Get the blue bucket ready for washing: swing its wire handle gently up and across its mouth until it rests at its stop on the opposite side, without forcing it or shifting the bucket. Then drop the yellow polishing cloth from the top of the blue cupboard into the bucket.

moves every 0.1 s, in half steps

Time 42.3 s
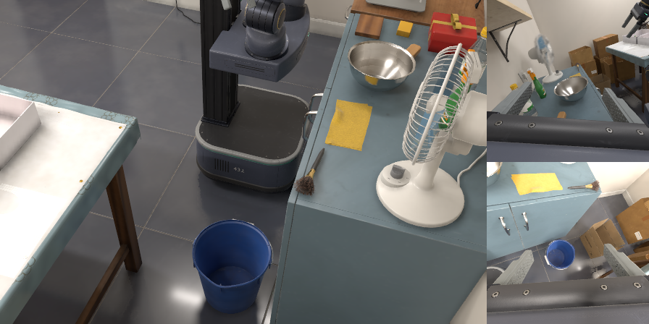C546 R507674564533573440444464425110e542635654 L636663655464507407416539536110e589637740

R499500501500500500460 L499498501
R494518497500498500460
R492546491500494497460
R488574487499490496500
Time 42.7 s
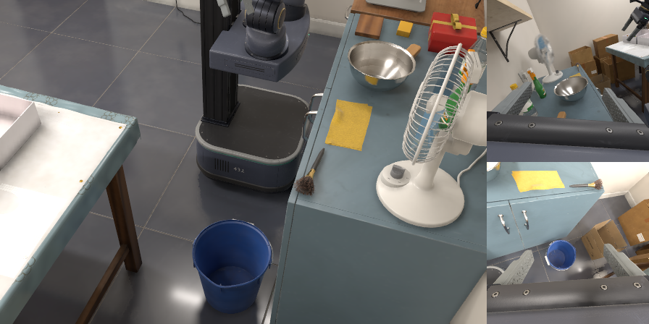C546 R506678563535573441445465424109e540634653 L637663655464507407415539536110e589637740

R485596484499488496500
R484608482496486496460
R482610484496488496471e448484439
R481606485496490498500e453486427
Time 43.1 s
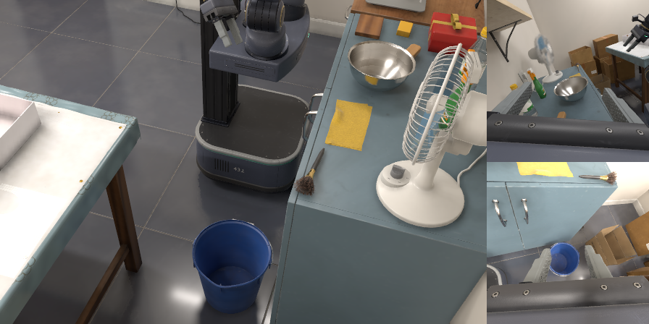C546 R502703559543570443452465420052e530631644 L636663655464507407416539536110e589637740

R484606485494492500500e452490414 L499500499
R486602488494492500500e454496401
R486598491494492500500e463506382
R485596492494490503500e475518353
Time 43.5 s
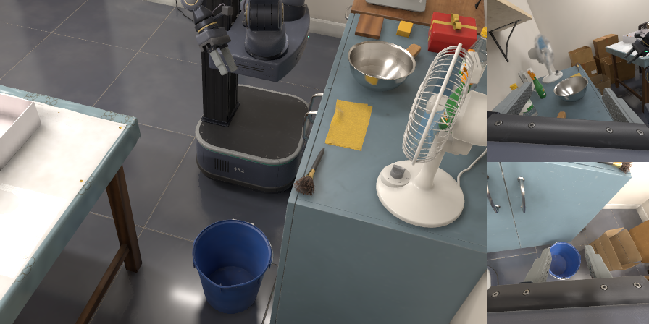C546 R500722556547567443456462419052e520630622 L636663655464507407415539536110e589637740

R485594492493490504500
R486596494493490507500
R486600494491490508500
R485604495490490509500
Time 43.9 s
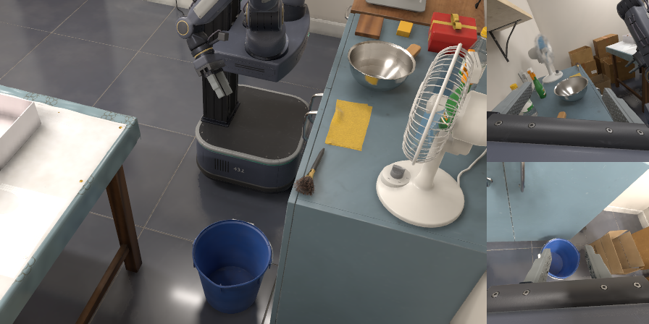C546 R497746554549566443465455418052e518644583 L636663654464507407415539536110e589637740

R485608498489490512500
R485610498488488514500
R486614499488486516500
R486612499488486519500
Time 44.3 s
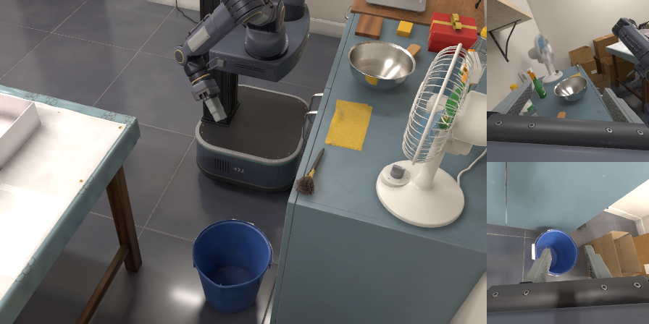C546 R494769554547566441477445420052e508668561 L636663654464507407416539536110e589637740

R486610499486486523500
R484612501485486525500
R486610502485486525500
R486614502486486529500
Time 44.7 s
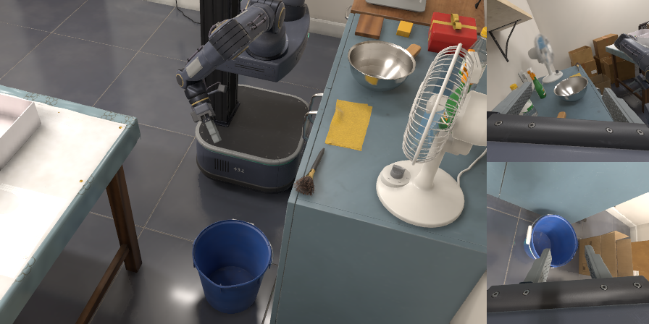C546 R491794553542567438496433425052e500692552 L636663654464507407416539536110e589637740

R486610502487486531500
R486610502486486532500
R484610503487486533500e497608494 Le499500501
R487600504489488532500
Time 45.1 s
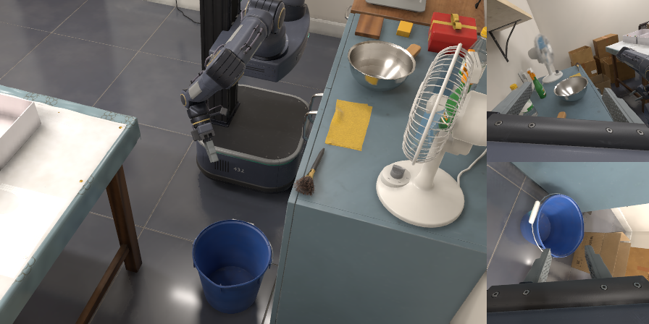C546 R488818554532569436520428433052e497714550 L636663654464507407416539536110e589637740

R491578502492492526500
R493548501494496517500
R496520501498498507500
hold
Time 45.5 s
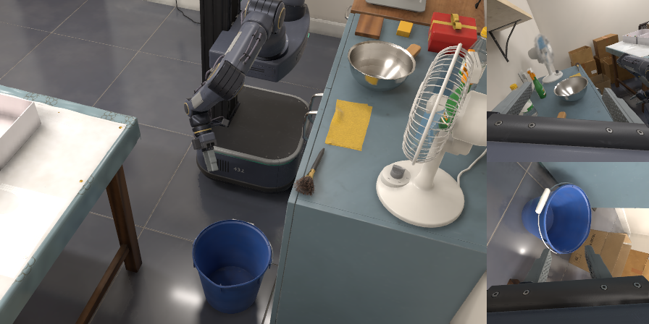C546 R487827554527570434530428437052e497726551 L636663654464507407416539536110e589637740

hold
hold
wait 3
R499496501
hold
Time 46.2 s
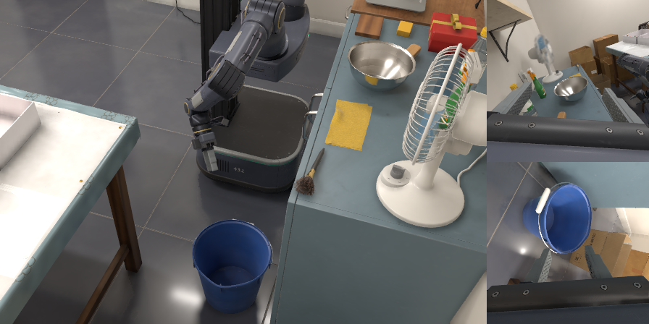C546 R486826554527570434530429436052e497725550 L636663654464507407415539536110e589637740

hold
hold
R501502501 L500502503
R501512501e501514499 L500512503e500514500
R500526500e501530499 L500528503e500528500
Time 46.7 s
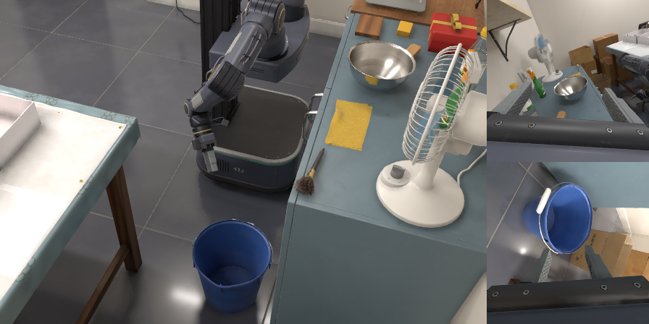C546 R487828554527570434530429436052e497726551 L636665655464507407416539536110e589638740

R500540500e500542500 L499540501e500540500
R500550500e499550501 L499548501e501542499
R499550501e499550501 L500550503e501542499
R499542501e500544500 L500544503e500542500
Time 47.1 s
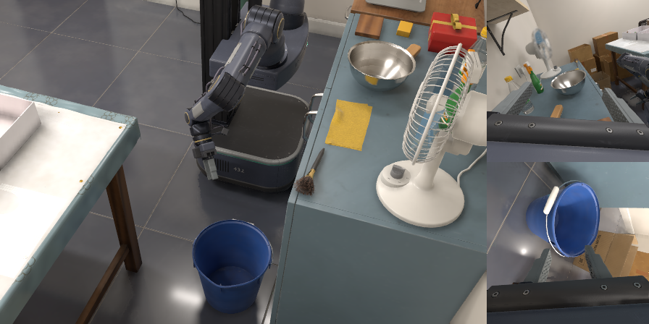C546 R487838554527570434530429436052e497736551 L636674654464507407416539536110e589647739

R499540501e500542500 L500542503e500542500
R501540501e500542500 L499540501e500542500
R501540501e500542500 L499540501e500542500
R500540500e500542500 L499540501e500542500
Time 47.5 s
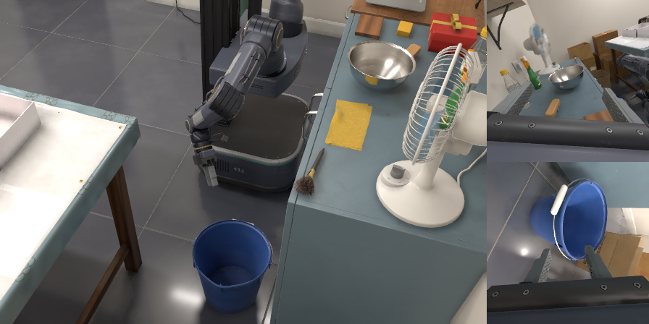C546 R487848554527570434530429436052e497745551 L636684654464507407416539536110e589656739

R499542501e500542500 L500542503e500542500
R499538501e500540500 L500540503e500542500
R500538500e500540500 L500538503e499542501
R500532500e501536499 L499532501e499542501
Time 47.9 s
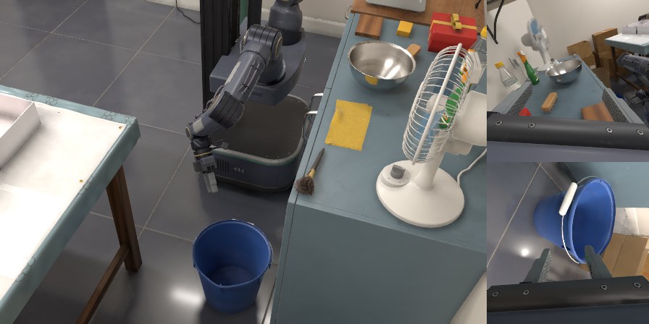C546 R486855554527570434530429436052e497754551 L636692655464507407416539536110e589665739

R500524500e501526499 L499522501e496536501
hold
hold
L500500503
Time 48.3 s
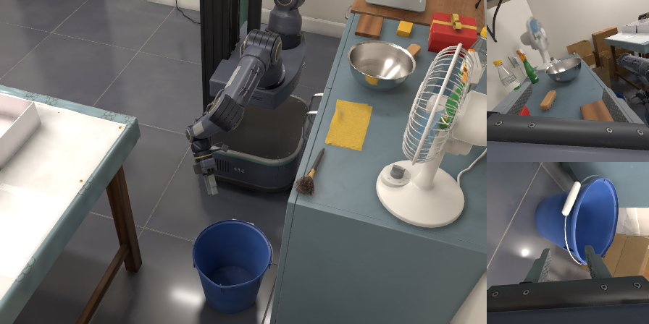C546 R486858554527570434530429436052e498757550 L636695654464507407416539536110e589670740

hold
hold
R505514490489500497500
R511528476479500492500
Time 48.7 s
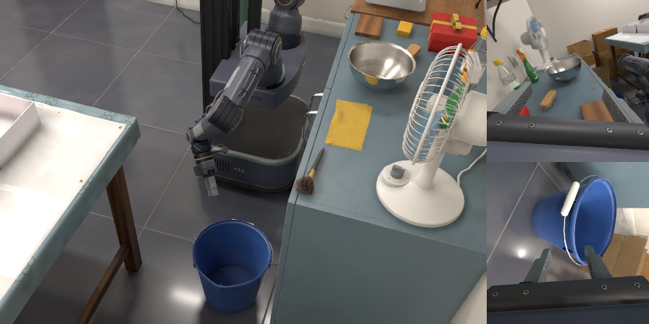C546 R487861552528566431528425440052e497759551 L636695655464507407415539536110e589670740

R514540468471500489500
R516546464465498486500
R516548464465498486500
R519544461465500486500
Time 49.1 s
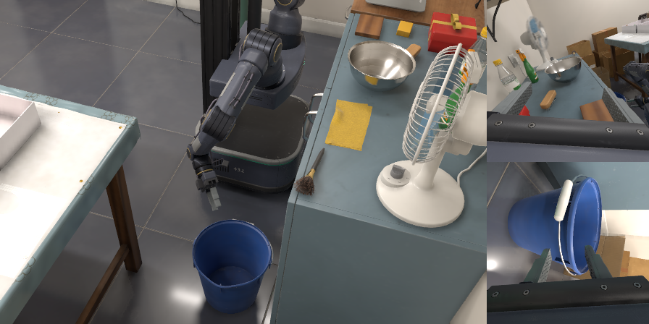C546 R491870544535544418520410461052e491775558 L636695655464507407416539536110e589670740

R517534463474500489500
R514522465483500494500
R513516467
R513512472
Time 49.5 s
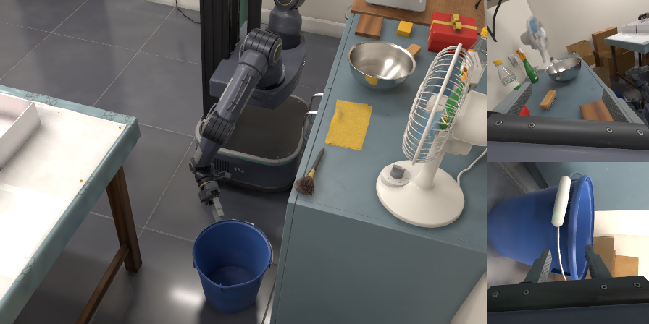C546 R494875537537533413516406471052e491784562 L636695655464507407416539536110e589670740

R509508481500500500500
R506502486
R503490492501500499500
R500478494502500496500
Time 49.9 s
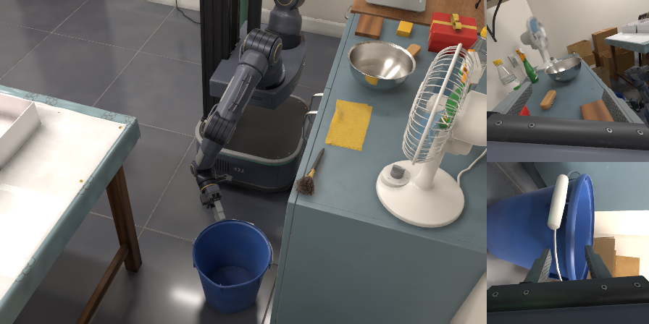C546 R495875534537534413516406470052e492783561 L636695654464507407416539536110e589670740

R500470497505500490500
R497466497506500486500
R496464496505500485500
R495462494506502483500
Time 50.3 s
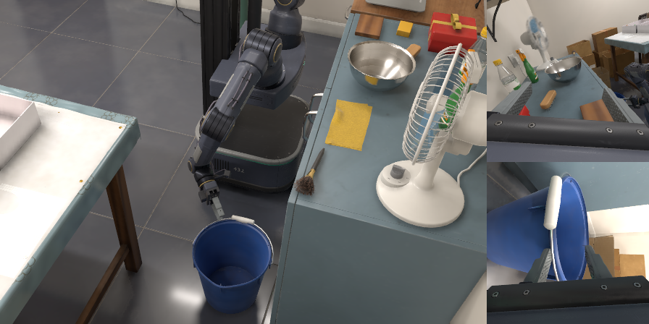C546 R495868533540534415506406466052e491777559 L636695654464507407415539536110e589670740

R493460490509504483500e499462484
R492458485514504482500
R494458481515504481500
R491458478515504481500
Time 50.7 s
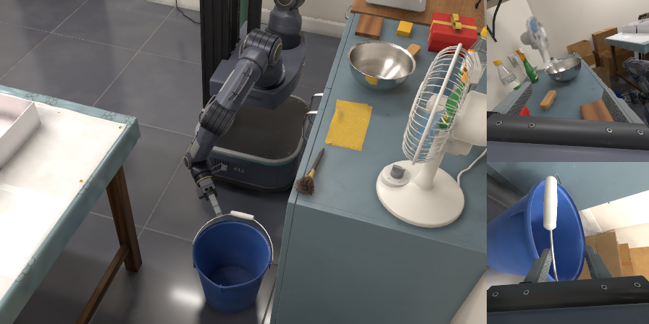C546 R493859530542537417492410456052e490768556 L636695654464507407416539536110e589670740

R491462476515506484500
R490464474515506484500
R490466471518506484500
R489470470520506487500
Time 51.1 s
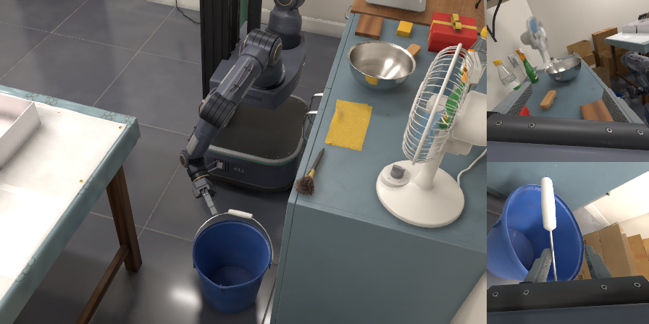C546 R491852524543542420480418446052e491757553 L636695654464507407416539536110e589670740

R492480480515504492500
hold
hold
R496496487513500494460
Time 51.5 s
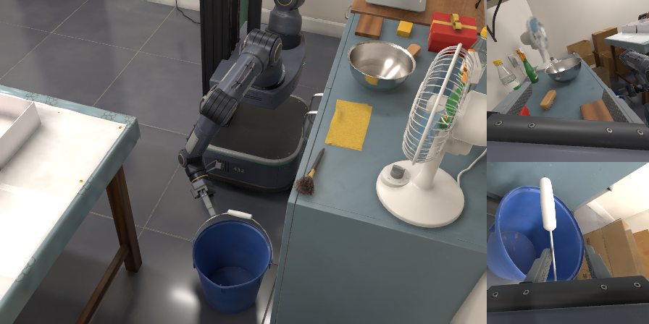C546 R491851522543545422478421442052e492752552 L636695654464507407416539536110e589670740

R493494474527502489460
R492492470532504487460
R496494474533504486500
R494492473533506486470
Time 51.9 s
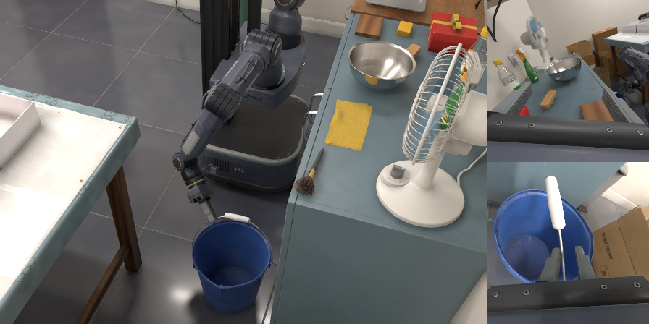C546 R489850517546557432470438427023e495746551 L636695654464507407415539536110e589670740

R492490467535506488500
R491492463535506488500
R489492461535508488500
R489494458533508489500
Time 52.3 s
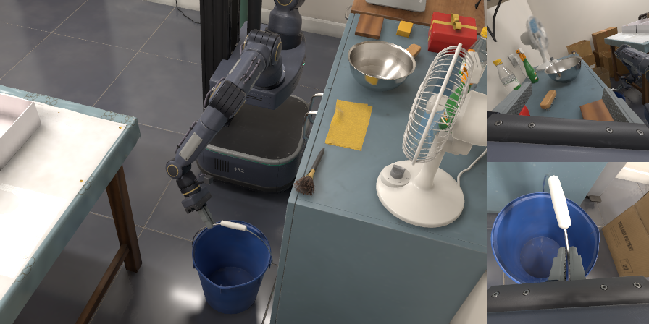C546 R487849509549568446461462416005e499742549 L636695654464507407416539536110e589670740

R487498455534508490500
R487502455536506489500
R488506457534506490500
R488508457534506490500
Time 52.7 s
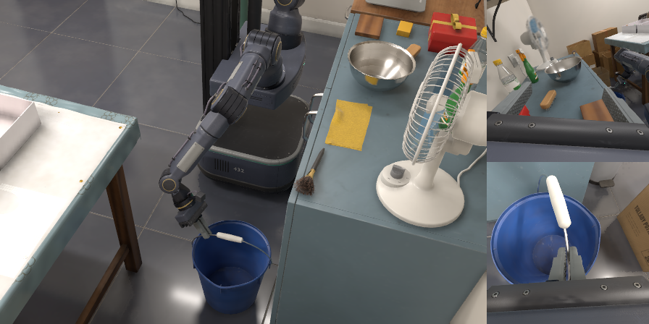C546 R485850498553577466456491411005e500748549 L636695654464507407416539536110e589670740

R488512457533508492500
R488516460520516501500
R488518463505524512500
R489520464495528518500
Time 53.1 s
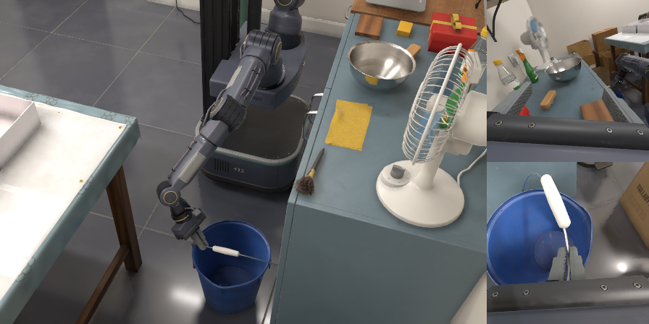C546 R482854490547583469445500417005e499757550 L636695654464507407416539536110e589670740

R489524464495528521500
R490528466496524522500e539508489
R492530467496522522500
R493532471497520524500
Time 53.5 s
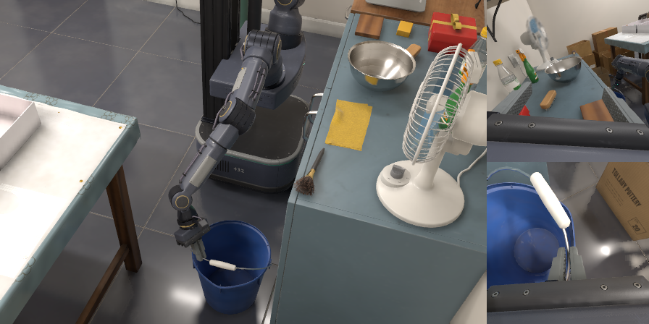C546 R480860482527588460432488427006e506758548 L636695654464507407416539536110e589669740

R493534474497520527500
R494536478497518530500
R494536481499514528500
R495532486499510525500
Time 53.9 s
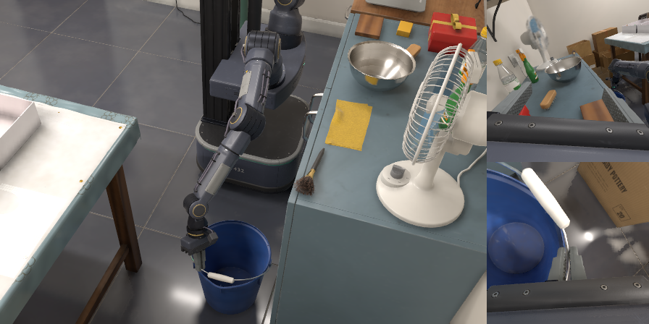C546 R479867478506590458428475435006e515762547 L636695654464507407415539536110e589670740

R495524491499508520500
R499512496499504511500
hold
hold
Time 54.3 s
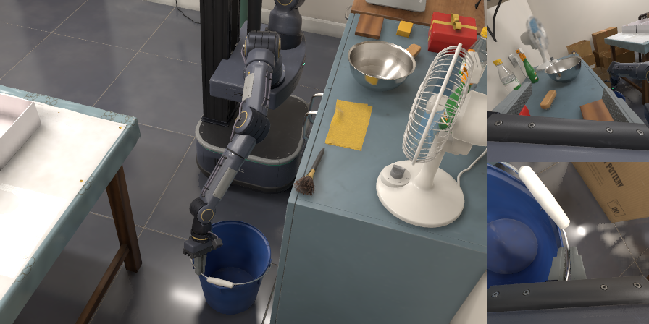C546 R478871477496590457429468437006e518766547 L636695654464507407415539536110e589670740

hold
R499498501500500500518
hold
hold
hold
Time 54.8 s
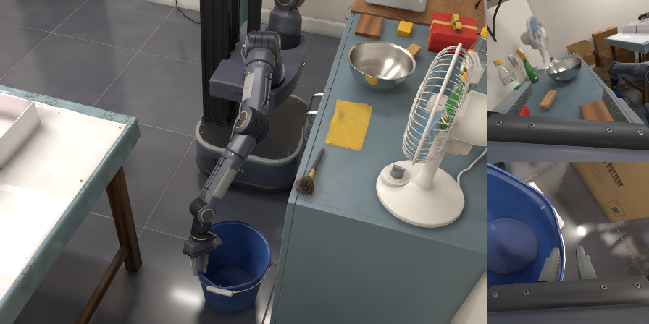C546 R478871477496590457429468437024e518766547 L636695654464507407415539536110e589670740

hold
hold
R501490504
R502480509
R501462513
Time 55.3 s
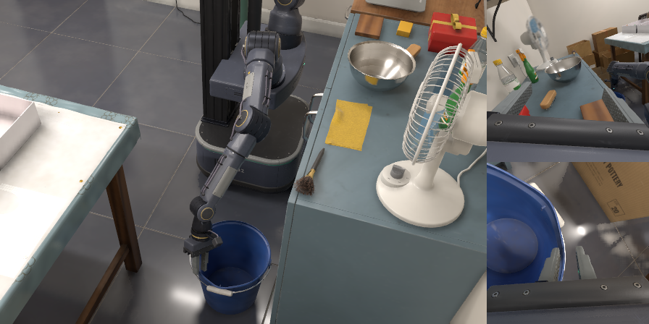C546 R479869478496590457429468437024e519763546 L636695654464507407415539536110e589670740

R501448518
R502454517
R504476510
hold
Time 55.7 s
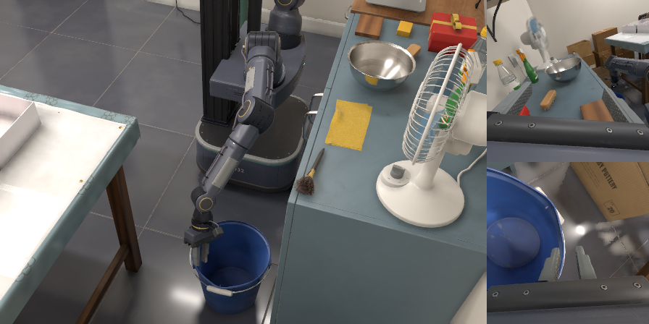C546 R479861481496590457429467438024e521753545 L636695655464507407415539536110e589670740

R499498501
hold
R501482504500500497540
R511454512500498494540e513458496
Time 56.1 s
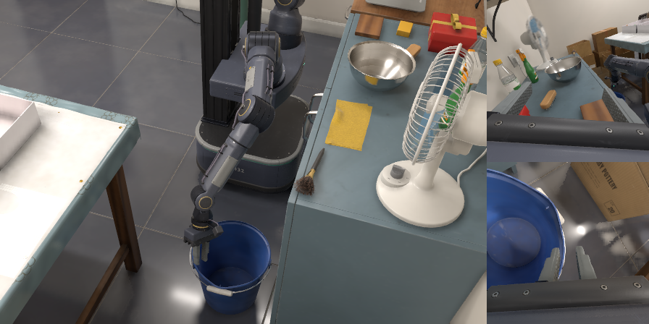C546 R479860481497591458429468437024e521752545 L636695654464507407415539536110e589670740

R520424517500494494540
R529406523500492492540
R531392526502494490539
R534390529502494490500
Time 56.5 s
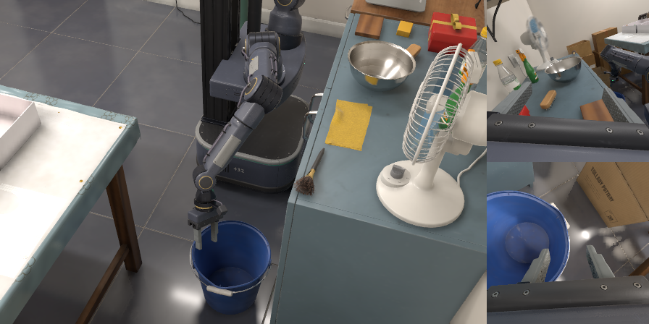C546 R484841485504591458430472434056e525733545 L636695654464507407416539536110e589670740

R535392527502492490500
R538392527502492490500e523406528
R538392527502492490500e525410534
R540394529502492490500e522414539
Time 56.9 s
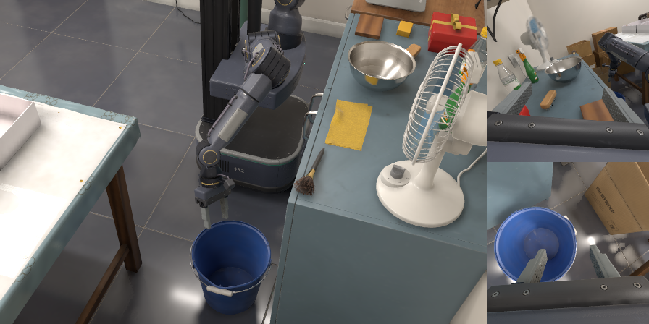C546 R493816491513590459432478430066e530713551 L636695654464507407415539536110e589670740

R541392528502494490500e519414545
R544392528502494490500e517416552
R544394528500494492500e514420557
R545396529500492492500e513424562
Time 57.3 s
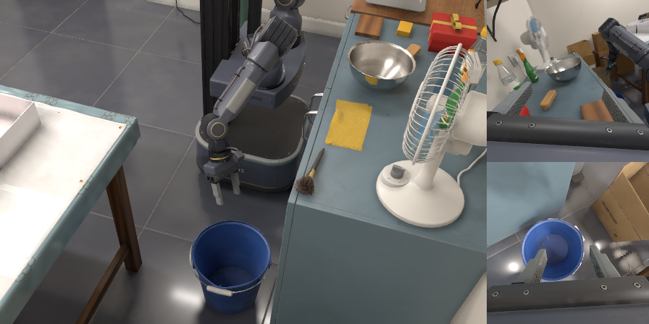C546 R502797497520590460434482427066e533694562 L636695654464507407415539536110e589670740

R547396528502492490500
R551396527502494490500
R551400527502494493500
R554398527500494492500
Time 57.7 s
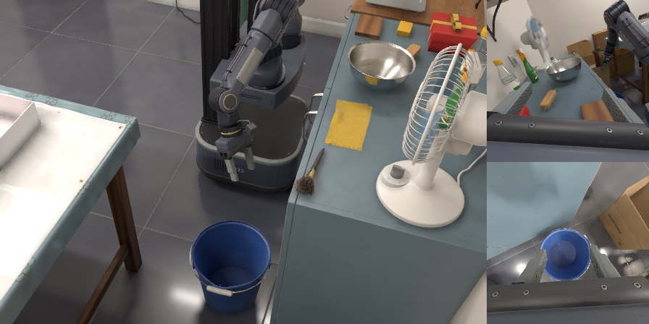C546 R512775502527588462437487424066e534679578 L636695654464507407415539536110e589669740

R557400530502494490500
R559400530502494490500
R560402527502494493500
R561408528502494493500
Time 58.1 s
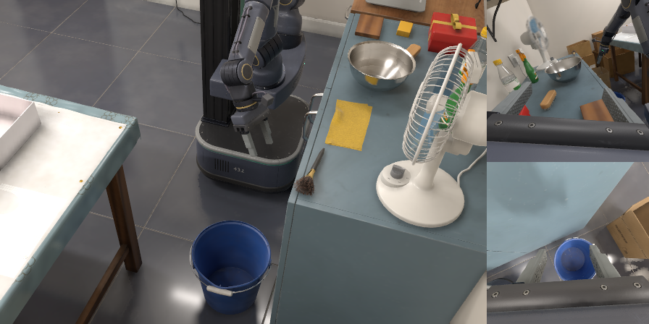C546 R526752509534587464440491421066e524668596 L637695655464507407415539536110e589669740

R565408530500494492500
R568408530500494492500
R569412529502494493500
R574414528500494494500
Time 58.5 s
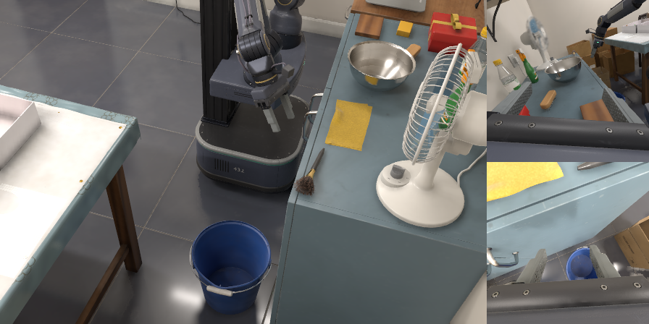C546 R541733515541585466443495418066e507667610 L636695655464507407416539536110e589669740

R577420528500496494500
R582422528500496492500
R588426528502494493500
R591432529502494493500
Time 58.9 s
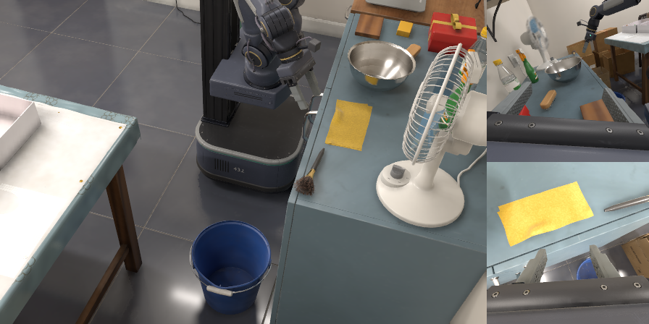C546 R559717521545583468446498416066e503667612 L636695655464507407415539536110e589669740

R585444525502496493500
R570458520500496494500
R545474514
R519488507500498497500
